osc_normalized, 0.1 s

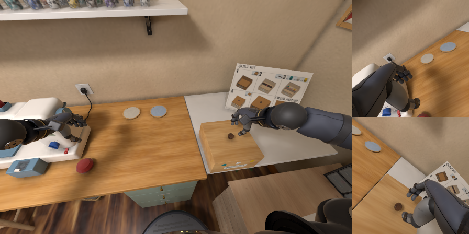R 430 -320 211, 3 1 -100, 100 -2 3, 38, tips 15 20 124, 24 74 125, 6 74 125, -10 42 60, -21 40 55. L 488 324 226, 13 -14 -98, -99 1 -14, 54, tips 15 -12 125, 21 -81 125, 4 -81 125, -13 -82 122, -28 -84 109. Base. Head -8 48. Camera 129 -11 657, 66 -9 -74, -14 -99 0

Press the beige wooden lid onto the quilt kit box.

[-0.026, 0.001, 0.085, 0.000, 0.000, 0.000, -0.02, 0.000, -0.013, -0.001, 0.000, 0.013, 0.000, 0.000, 0.013, 0.001, 0.000, 0.000, 0.000, 0.000, 0.000, 0.000, 0.000, 0.000, 0.000, 0.000, 0.000, 0.000, -0.13, 0.000, 0.000, 0.000, 0.000, 0.000, 0.000, 0.000, 0.000, 0.000, 0.000, 0.000, 0.000, 0.000, 0.000, 0.000, 0.000, 0.000, 0.000, 0.000, 0.000]
